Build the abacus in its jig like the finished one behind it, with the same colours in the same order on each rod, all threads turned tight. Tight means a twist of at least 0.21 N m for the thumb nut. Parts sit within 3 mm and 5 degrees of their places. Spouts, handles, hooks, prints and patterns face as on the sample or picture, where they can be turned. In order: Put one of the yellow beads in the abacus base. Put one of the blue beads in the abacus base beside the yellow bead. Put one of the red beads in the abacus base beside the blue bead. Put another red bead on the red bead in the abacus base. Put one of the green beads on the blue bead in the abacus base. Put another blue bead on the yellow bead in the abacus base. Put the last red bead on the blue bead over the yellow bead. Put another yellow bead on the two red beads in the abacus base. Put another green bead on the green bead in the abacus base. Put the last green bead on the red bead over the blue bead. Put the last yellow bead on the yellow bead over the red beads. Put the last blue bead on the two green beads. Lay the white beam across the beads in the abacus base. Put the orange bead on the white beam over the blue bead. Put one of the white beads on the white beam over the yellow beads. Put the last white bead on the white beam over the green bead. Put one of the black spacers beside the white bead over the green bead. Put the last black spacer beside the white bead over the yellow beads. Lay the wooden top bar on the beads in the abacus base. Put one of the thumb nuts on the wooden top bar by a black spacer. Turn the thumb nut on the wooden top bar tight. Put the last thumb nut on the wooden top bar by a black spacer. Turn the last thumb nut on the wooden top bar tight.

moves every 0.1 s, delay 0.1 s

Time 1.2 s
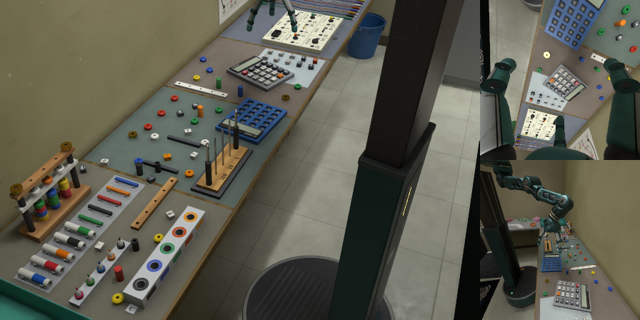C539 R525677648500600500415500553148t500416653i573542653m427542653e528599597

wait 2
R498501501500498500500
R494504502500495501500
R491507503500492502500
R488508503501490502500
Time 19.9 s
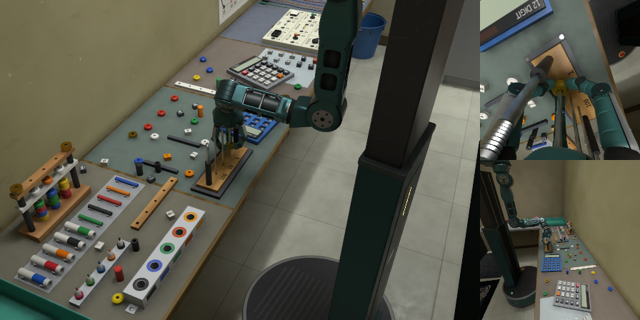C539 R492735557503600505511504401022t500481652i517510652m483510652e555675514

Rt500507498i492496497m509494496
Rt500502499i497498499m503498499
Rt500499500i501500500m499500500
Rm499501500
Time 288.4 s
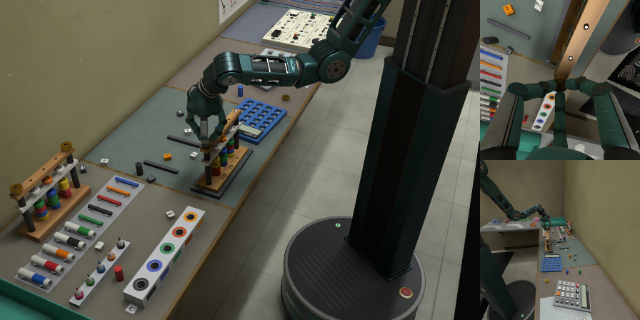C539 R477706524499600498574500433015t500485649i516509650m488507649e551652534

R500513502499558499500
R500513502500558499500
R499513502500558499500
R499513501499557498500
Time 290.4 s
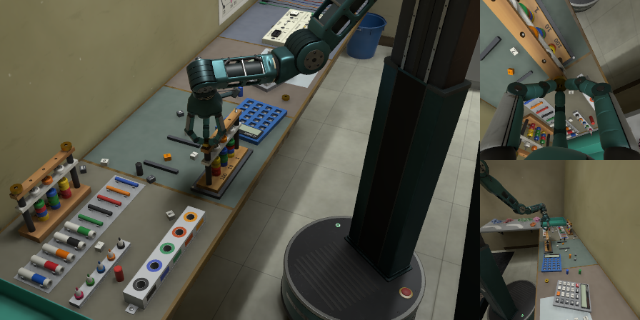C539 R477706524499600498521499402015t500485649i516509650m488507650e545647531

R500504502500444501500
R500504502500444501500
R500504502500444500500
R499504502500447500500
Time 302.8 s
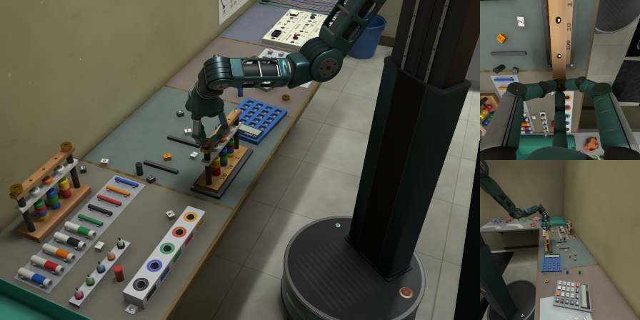C539 R477706524499600498573499431015t500485649i516509650m488507650e554653535

R499506502500447500500
R499507502499458500500
R499510502499473500500
R499513501500494500500
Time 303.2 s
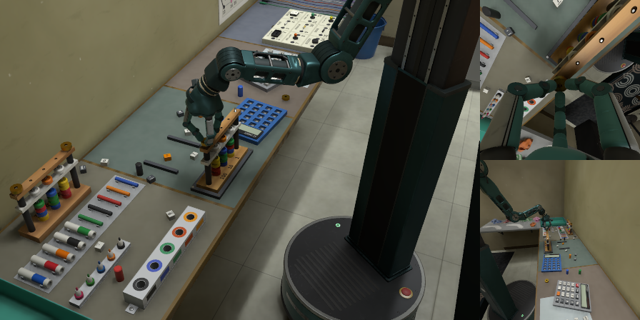C539 R477706524500600498599500490015t500485649i516509650m488507649e558656540

R500515500500513499500
R500516500500533498500
R500516501499547498500
R499515501500555498500
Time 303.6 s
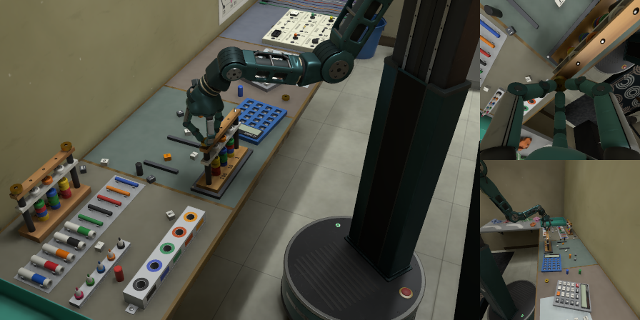C539 R478706524499600498594500466015t500485649i516509650m488507649e556654537

R499515501500557498500
R499515502500558498500
R499515502499558499500
R500515502499558499500
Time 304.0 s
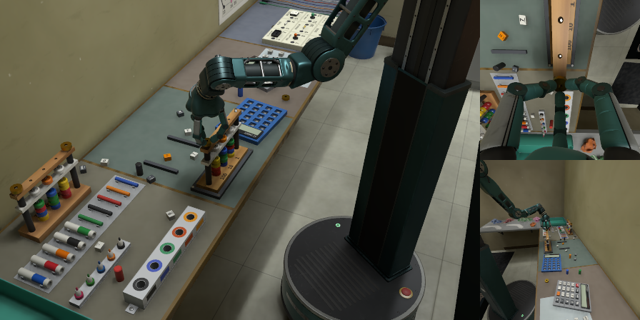C539 R477706524497600498543500410015t500485649i516509650m488507649e546647531

R500515502499557499500
R499515501499557498500
R500514501499555498500
R500512501500544498500
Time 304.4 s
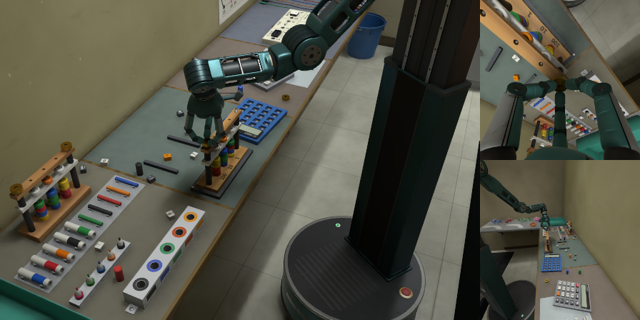C539 R477706524497600500466499406015t500485648i516509650m488507649e532635528

R501509501500528499500
R501507500500507499500
R501505500499489499500
R501505500499469500500
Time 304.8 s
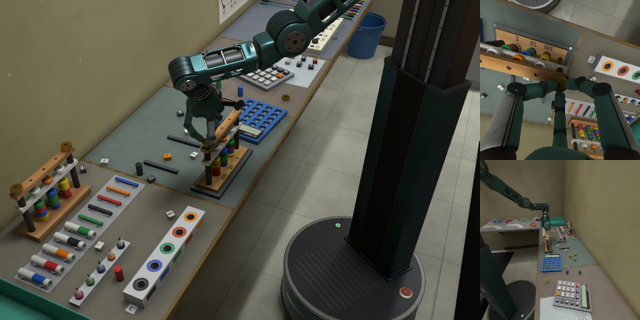C539 R477706524498600501441500419015t500485649i516509650m488507649e529633529

R501505500499454500500
R501505500500445500500
R500505501500444500500
R500506501500444500500
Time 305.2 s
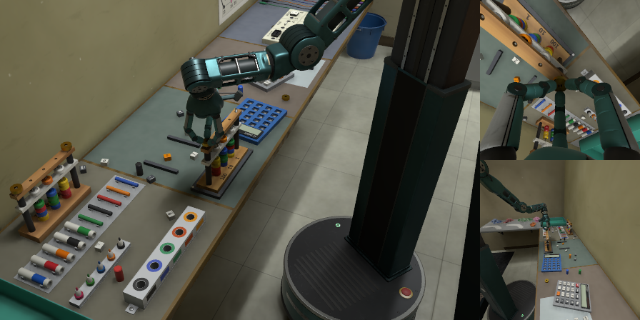C539 R477706524498600499502499400015t500485649i516509650m488507650e542645530

R500506501500444500500
R500506502500444500500
R500506502500444500500
R500506502500444500500
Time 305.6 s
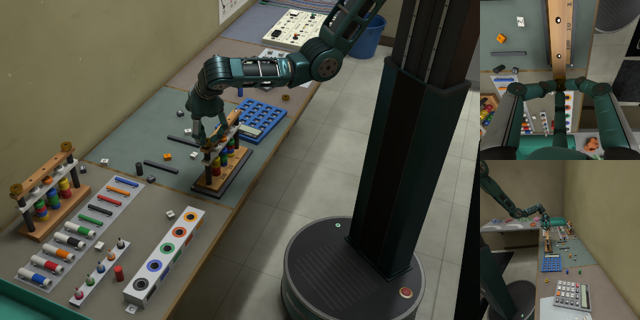C539 R477706524500600498572499431015t500485649i516509650m488507650e553653535

R500506502500447500500
R499508502499458500500
R499510502499473500500
R499513501500494500500
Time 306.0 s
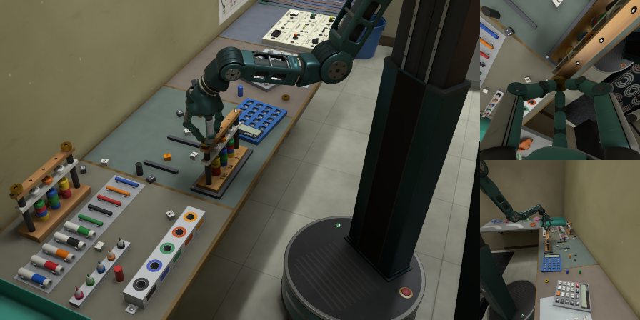C539 R477706524500600498600500490015t500485649i516509650m488507649e558656540

R499515501500513499500
R500516500500533498500
R500516501499548498500
R499516501500556498500
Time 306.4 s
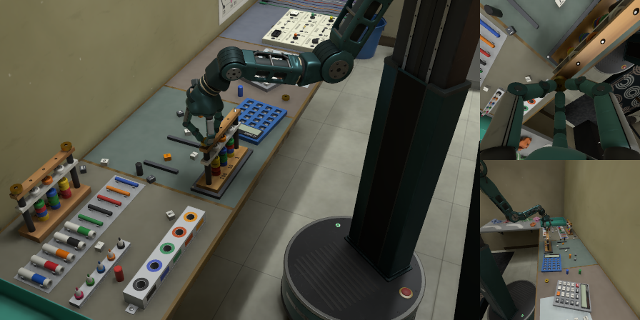C539 R478706524499600498594500466015t500485649i516509650m488507649e556654537

R499516501500557498500
R499516502500557498500
R500515502499557499500
R500515502499558499500
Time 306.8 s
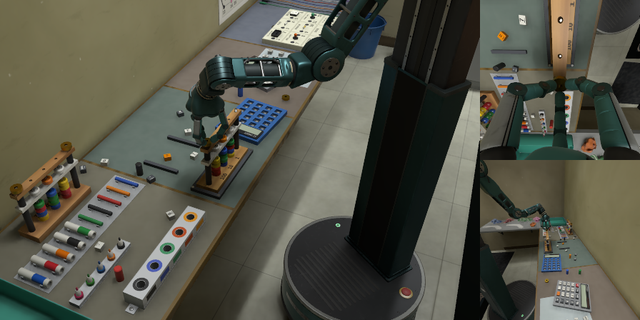C539 R477706524497600498543499410015t500485649i516509650m488507649e546648531

R499515502500558498500
R499515501499558498500
R500515501499555499500
R500512501500543499500
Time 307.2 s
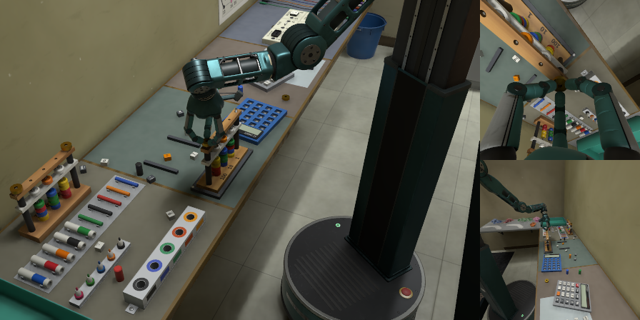C539 R477706524496600500466499406015t500485648i516509650m488507649e532635528

R500510501500529498500
R501509500499515499500
R501509500
R501509500500502500500
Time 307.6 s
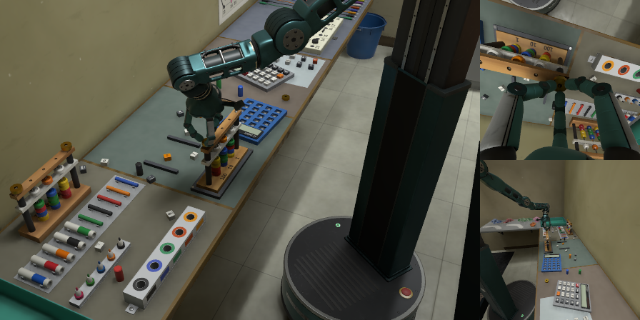C539 R477706525497600501436499423015t500485649i516509650m488507649e528631529

hold
hold
R501507500499493499500
R501506500499482499500
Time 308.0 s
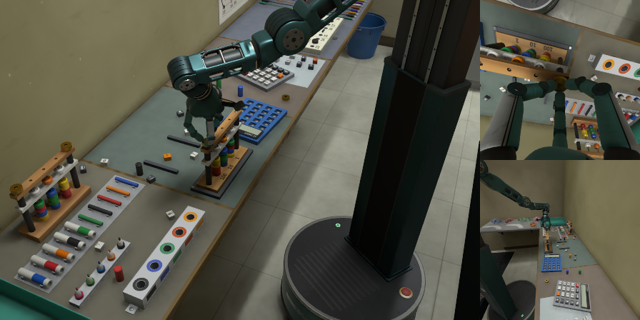C539 R477706525497600501436499423015t500485649i516509650m488507649e528631529

R501506500500466500500
R501506500500453500500
R501506500500447500500
R500506501500445500500
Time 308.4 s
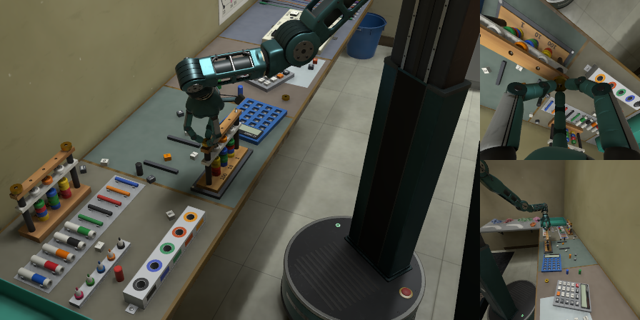C539 R477706524498600499483499402015t500485649i516509650m488507650e538642529

R500506501500444500500
R500506501500444500500
R500506502500444500500
R500506502500444500500
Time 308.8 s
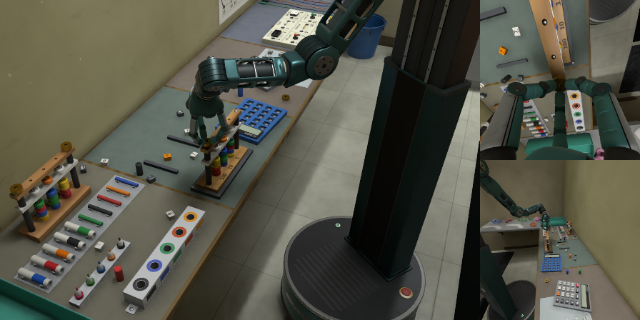C539 R477706524499600498557499418015t500485649i516509650m488507650e551651534

R500506502500444500500
R499507502500447500500
R499508502499458500500
R499510501499473500500
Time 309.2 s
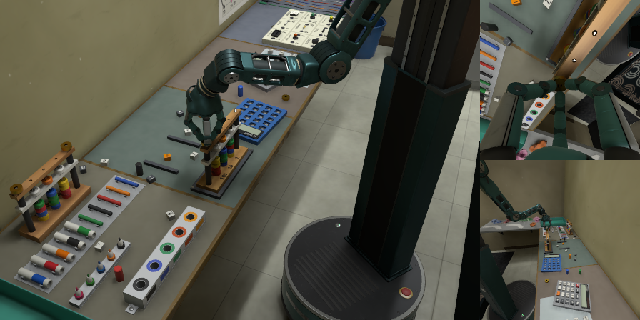C539 R477706524500600498598499480015t500485649i516509650m488507649e558655539

R499513501500494500500
R499516501500513499500
R500516500500533498500
R500517500499548498500
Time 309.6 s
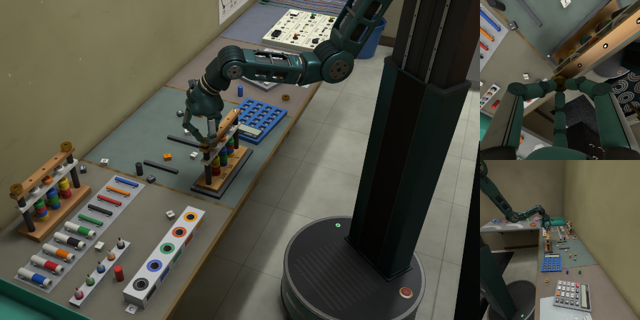C539 R477706524499600498598501482016t500485649i516509650m488507649e557655538

R499516501500555498500
R499516502500557498500
R499516502500558498500
R500516502499558499500
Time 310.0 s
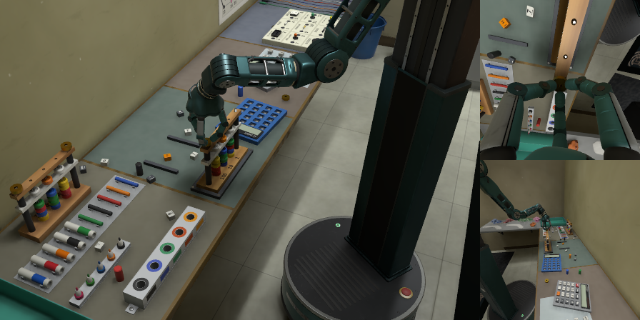C539 R477706524498600498560500420015t500485649i516509650m488507649e549650532

R500516502499557499500
R499516502499557498500
R499515501499557498500
R500515501500555498500
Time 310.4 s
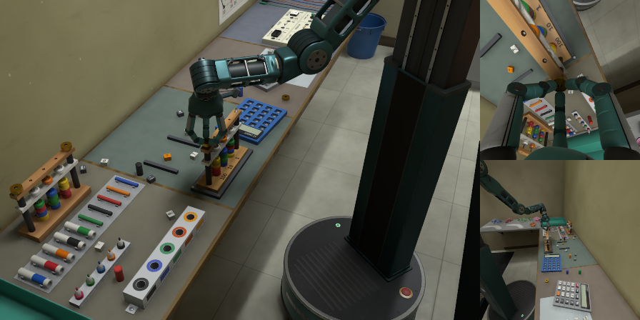C539 R477706524497600499485499401015t500485648i516509650m488507649e535639529

R500513501500544499500
R501510501499528499500
R501508500499507499500
R501506500499489499500
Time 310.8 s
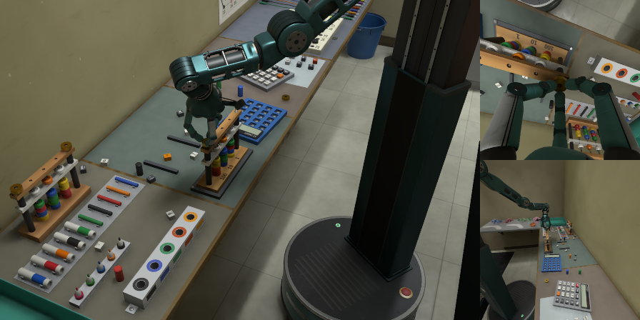C539 R477706525497600501438499421015t500485649i516509650m488507649e528632529

R501506500500469500500
R501506500500454500500
R501506500500445500500
R500506501500444500500
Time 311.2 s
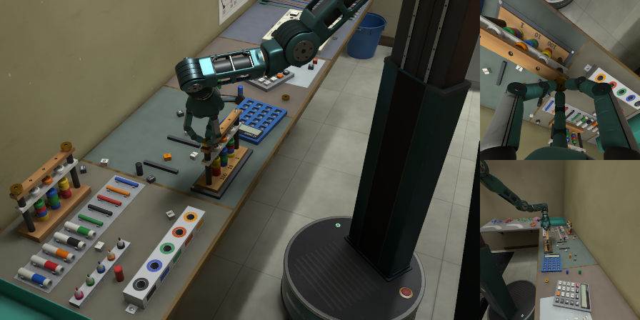C539 R477706524498600499482499402015t500485649i516509650m488507650e538642529

R500506501500444500500
R500506502500444500500
R500506502500444500500
R500507502500444500500
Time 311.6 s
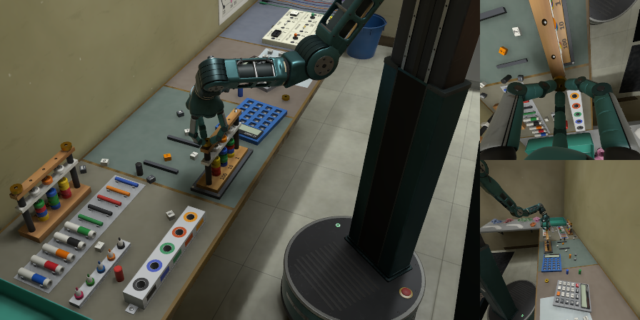C539 R477706524499600498557499418015t500485649i516509650m488507650e551651534

R500507502500444500500
R500507502500446500500
R499509502500458500500
R498511502500474500500
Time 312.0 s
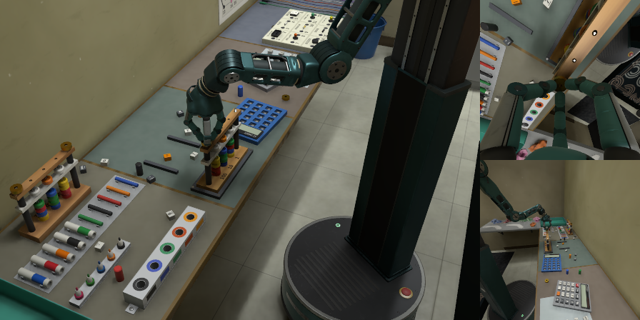C539 R478706524500600498598500480015t500485649i516509650m488507649e558655539

R499514501499494499500
R500516501499513499500
R500517500500533498500
R500517500500547498500
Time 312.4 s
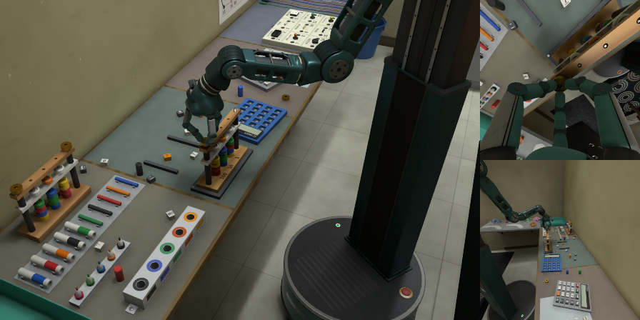C539 R477706524499600497598501482016t500485649i516509650m488507649e557655539

R499517501500555498500
R499516502499557498500
R499516502499558498500
R499516502500558498500
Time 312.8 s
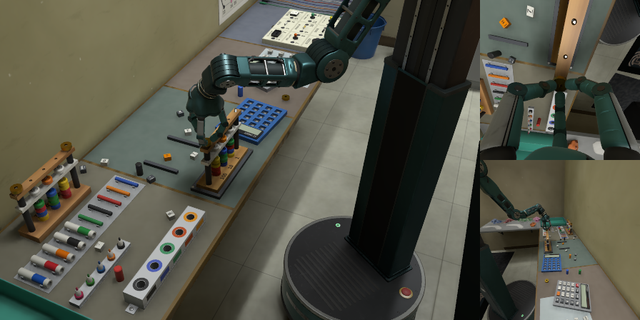C539 R477706524497600498560500420015t500485649i516509650m488507649e549650533

R500516502500557498500
R499516502499557499500
R499516501499557499500
R500515501499555498500
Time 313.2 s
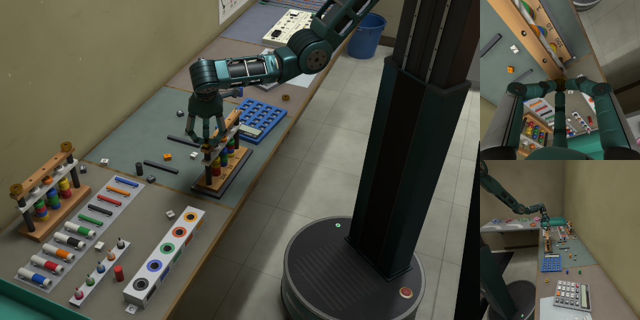C539 R477706524496600499485499401015t500485648i516509650m488507649e535639529

R500513501499544498500
R500511501500530498500
R501510500500516499500
R501510500
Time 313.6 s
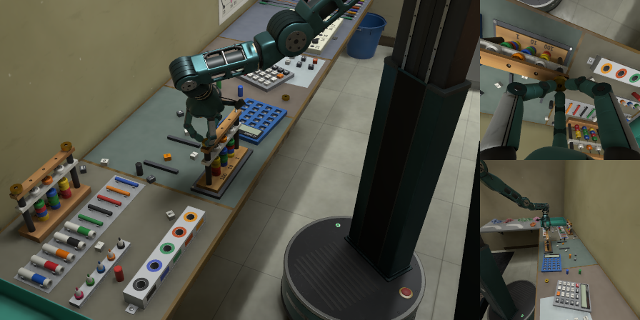C539 R477706525498600501437500422015t500485649i516509650m488507649e527630528

hold
hold
R498501499500500500500
hold
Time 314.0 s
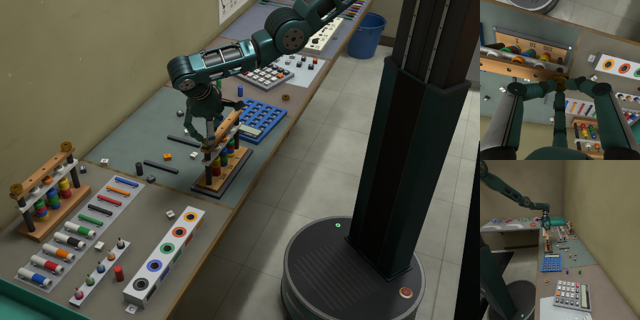C539 R477706525497600501435499424015t500485649i516509650m488507650e527630529

hold
hold
hold
R500500500500500500500
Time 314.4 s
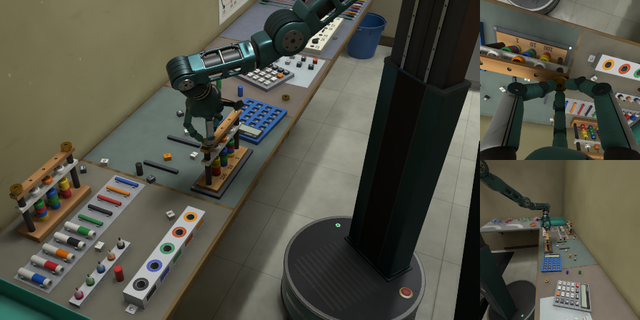C539 R477706524498600501436499423015t500485649i516509650m488507650e527631529

R499500500
hold
hold
hold
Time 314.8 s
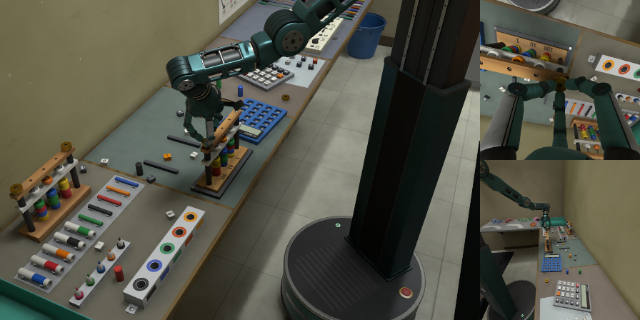C539 R477706524498600501436500423015t500485649i516509650m488507650e528631529

hold
Rt500514493i478488486m519489486
Rt500503499i491495495m506497496
Rt500492503i504502501m493504502
Rt500489503i507504502m489506502
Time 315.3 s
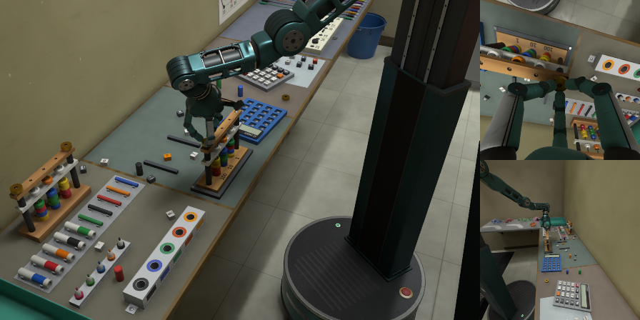C539 R477706524498600501436500423016t500484649i516509650m488507649e528631529

Rt500487504i509505503m487508504
Rt500489503i506503502m492505502
Rt500497501m497502501
Rt500501500
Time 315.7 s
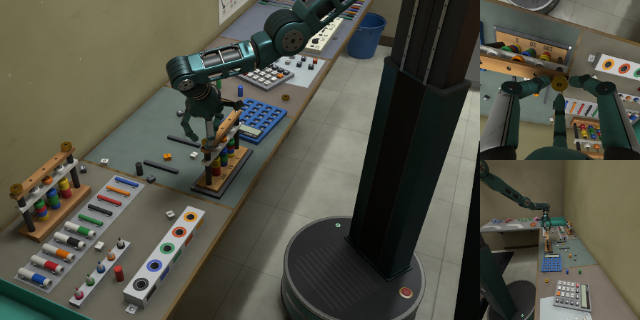C539 R477706525498600501436500423038t500472653i523513653m477514653e528631529

Rt500503499
hold
R501503500500495500500
R502506500499487500500
R502506500499473500500
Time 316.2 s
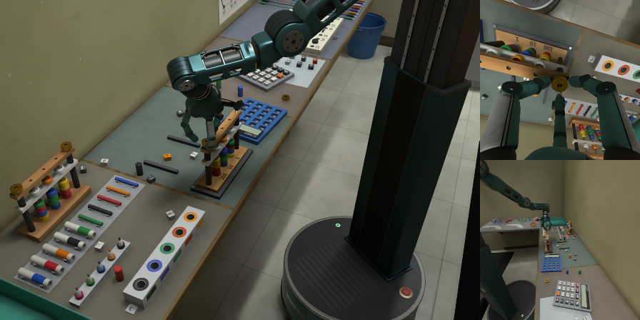C539 R477707524498600501442499419037t500474652i523513653m477514653e529633529

R501503500500459500500
R501501500500451500500
R501500500500448500500
R500500500500448500500
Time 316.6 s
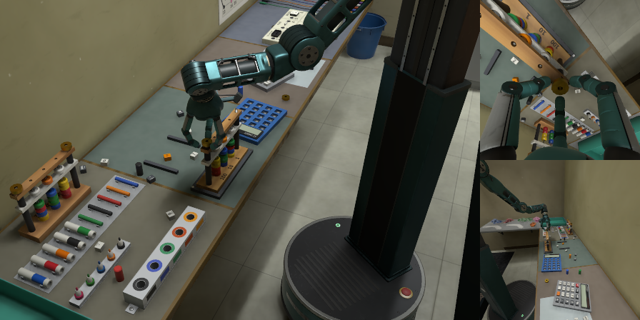C539 R477708524498600498502498400037t500474652i523513653m477514653e540643530

R500500500500448501500
R500501500500448501500
R501501501500448500500
R501500501500448500500
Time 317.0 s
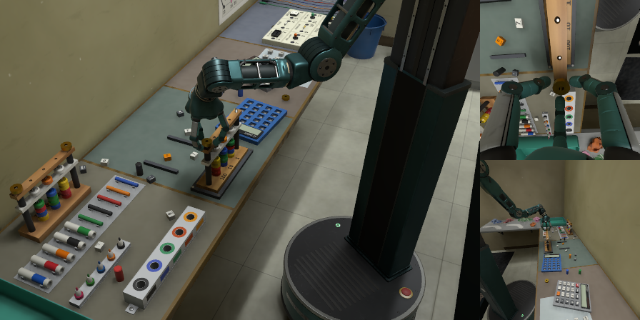C539 R477708524500600497569498427037t500474652i523513653m477514653e552652534

R501500501500449501500
R500500500500457501500
R499500501500469501500
R499503500500483500500
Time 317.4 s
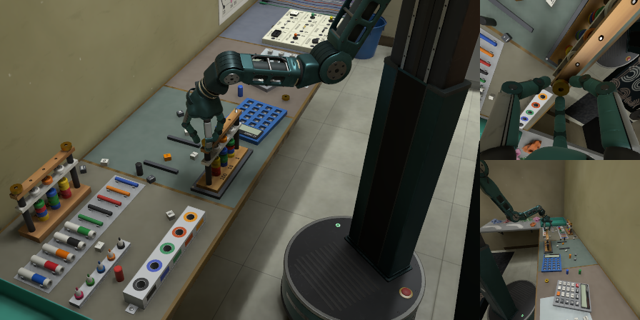C539 R477708524500600498598499479037t500474652i523513653m477514653e558655539

R500507500
R501509500500499500500
R501509501
R501509500
